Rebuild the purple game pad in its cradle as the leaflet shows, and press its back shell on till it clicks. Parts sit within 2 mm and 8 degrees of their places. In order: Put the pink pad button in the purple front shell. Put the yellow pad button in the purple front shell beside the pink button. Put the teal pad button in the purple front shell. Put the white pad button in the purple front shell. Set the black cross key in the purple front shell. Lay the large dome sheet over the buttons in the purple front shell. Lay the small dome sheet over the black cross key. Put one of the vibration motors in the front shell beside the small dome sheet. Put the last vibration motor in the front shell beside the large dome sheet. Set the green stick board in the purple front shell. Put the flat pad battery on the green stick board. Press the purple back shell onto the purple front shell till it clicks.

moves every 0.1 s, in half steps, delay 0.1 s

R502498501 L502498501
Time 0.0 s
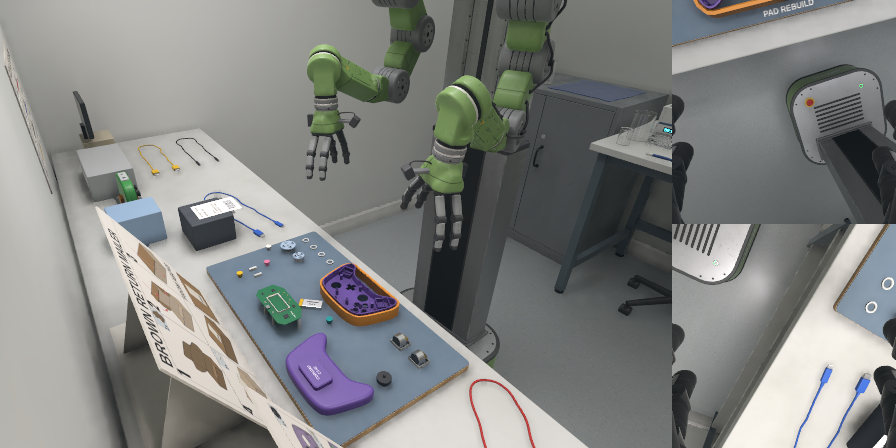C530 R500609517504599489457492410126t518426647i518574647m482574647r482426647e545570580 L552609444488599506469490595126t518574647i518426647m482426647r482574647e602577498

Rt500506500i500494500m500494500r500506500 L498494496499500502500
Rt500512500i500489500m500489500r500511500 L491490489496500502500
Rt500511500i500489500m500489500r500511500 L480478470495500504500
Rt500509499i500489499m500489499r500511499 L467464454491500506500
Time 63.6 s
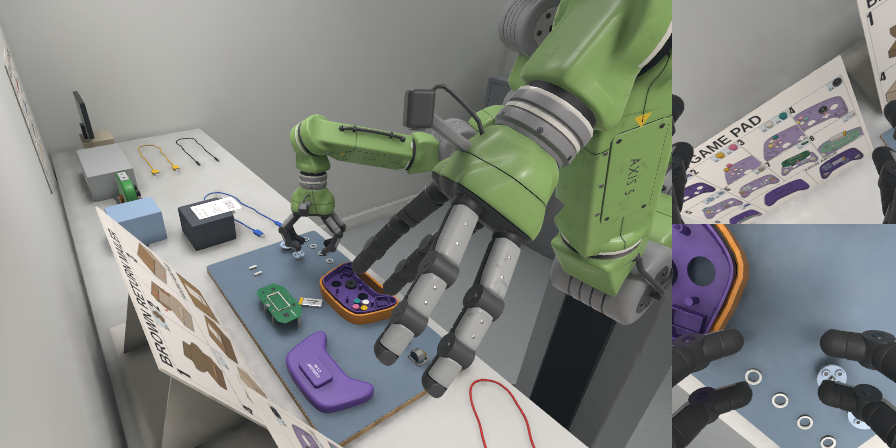C530 R490633456499599488400501510046t518466637i518528630m482529630r482472630e568577472 L515550313440576474495529596126t518574647i518426647m482426647r482574647e584570351

R478502531519464501500t500504495
R478500534516462502500t500502498i500497499m500497499r500503499
R478500534510462503500t500501499i500501500m500501500r500499500
R478500534504462501500i500499499m500498499r500501499
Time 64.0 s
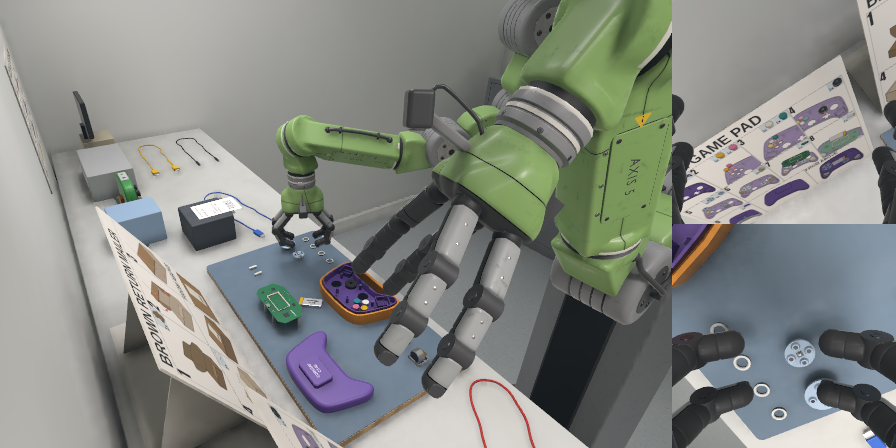C530 R485633463500600499402500481042t518469632i518527630m482528630r482472630e562576471 L515550313440576474495529596126t518574647i518426647m482426647r482574647e584570351

R478498534502462501500t500501499i500502501m500502501r500498501
R478500534502462501500
R479510532500466500500
R483520527500470500500r500499500
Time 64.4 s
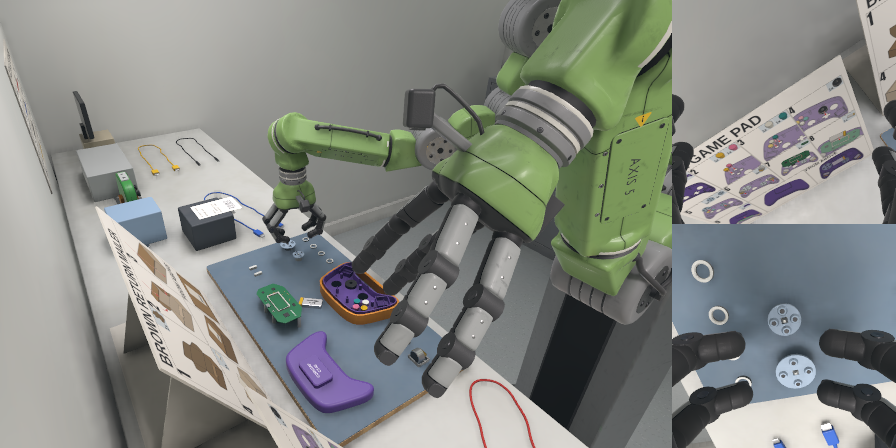C530 R480634470501600500411500455043t518470631i518529631m482530631r482471631e557576473 L515550313440576474495529596126t518574647i518426647m482426647r482574647e584570351

R489524519499478502500
R495522511500488503500
R498512506502496501500
hold
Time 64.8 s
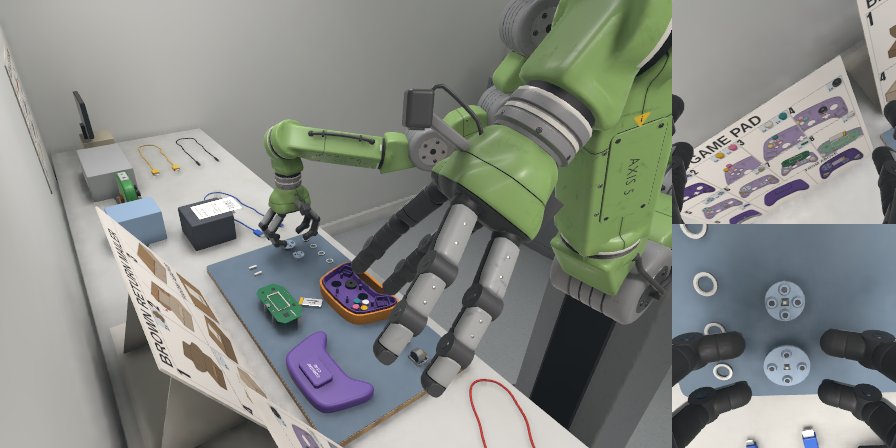C530 R478639473500600500416500445043t518470631i518529631m482530631r482470631e555577474 L515550313440576474495529596126t518574647i518426647m482426647r482574647e584570351

Re500510500
hold
hold
R503512500
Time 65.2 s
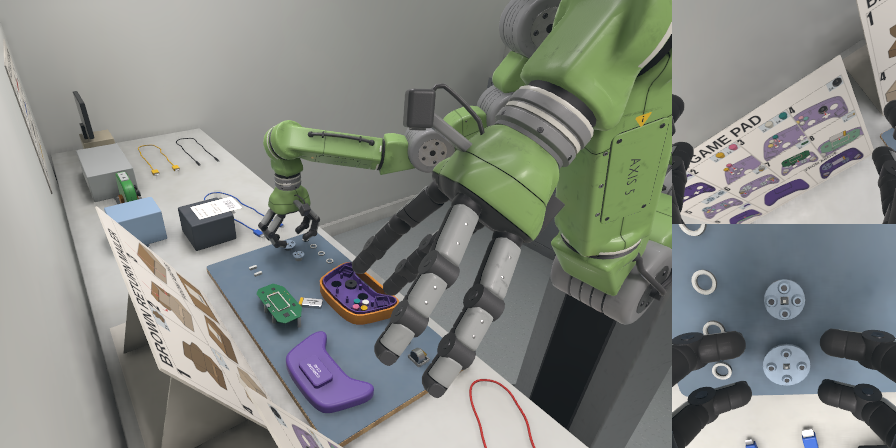C530 R478639473500600500416500446043t518470631i518529631m482530631r482470631e555578474 L515550313440576474495529596126t518574647i518426647m482426647r482574647e584570351

R501524498
R500526497
R501522498
R501516498
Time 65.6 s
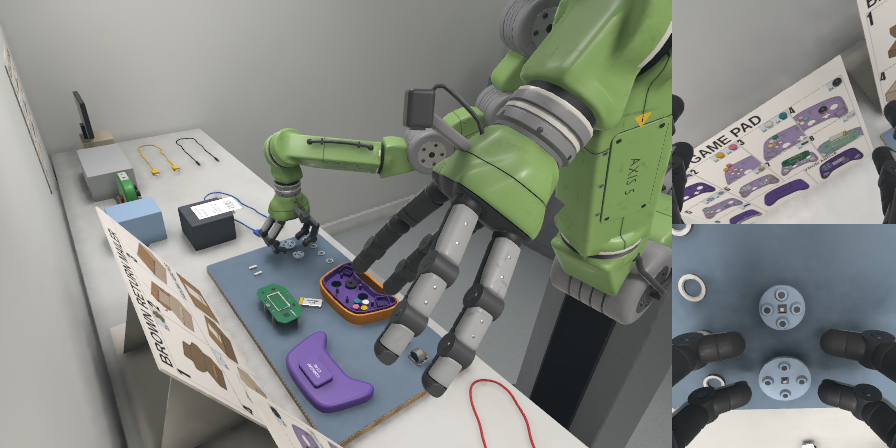C530 R478644473500600500416501446043t518470631i518529631m482530631r482470631e555579474 L515550313440576474495529596126t518574647i518426647m482426647r482574647e584570351

R503510500
hold
hold
hold
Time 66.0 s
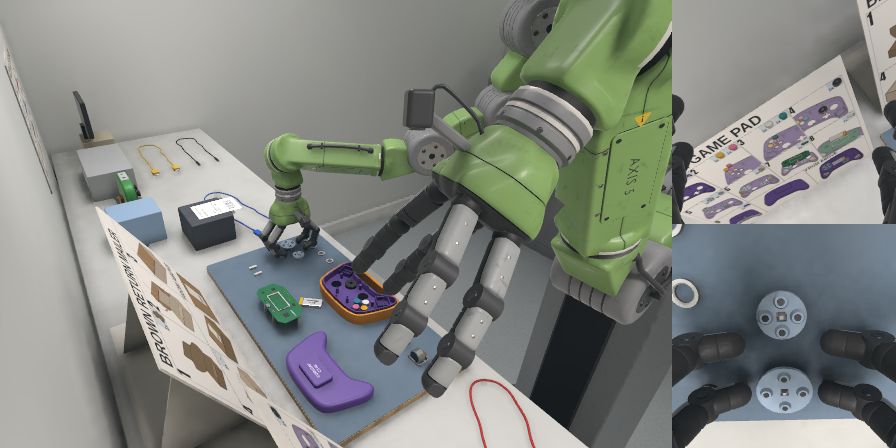C530 R478646473500600500416500446043t518470631i518529631m482530631r482470631e555580474 L515550313440576474495529596126t518574647i518426647m482426647r482574647e584570351

Rt500506500i500495500m500495500r500505500
hold
Ri500495500m500495500r500505500
Rt500502500i500495500m500495500r500505500
Rt500501500i500496500m500500499r500500499
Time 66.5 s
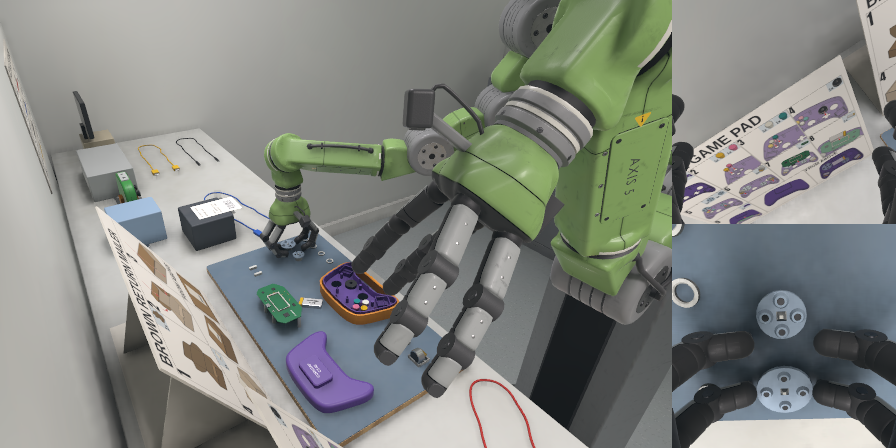C530 R478646473500600500416500446032t518476631i518524631m482525631r482474631e555580474 L515550313440576474495529596126t518574647i518426647m482426647r482574647e584570351

Rt500502500
Rt500503500m500500499r500500499
Rt500499499i500498499m500496499r500504499
Rt500499499i500497499m500495499r500505499
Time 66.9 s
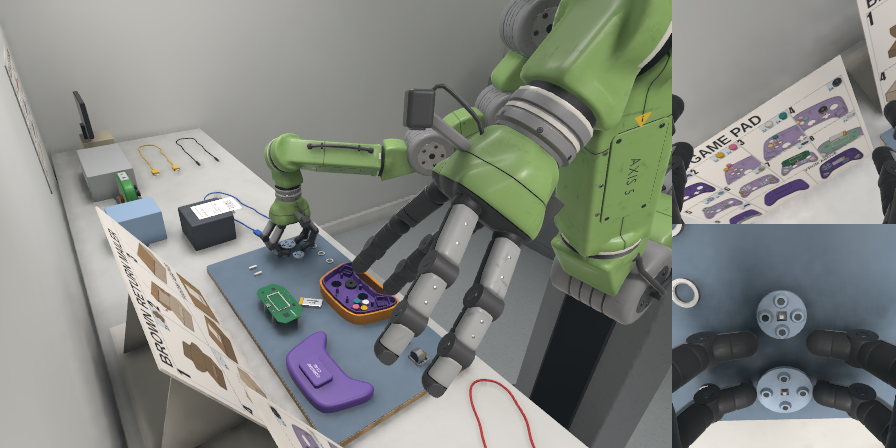C530 R478646473500600500416500446027t518478630i518520630m482525630r482475630e555580474 L515550313440576474495529596126t518574647i518426647m482426647r482574647e584570351

Rt500499499i500497499m500495499r500505499
hold
hold
hold
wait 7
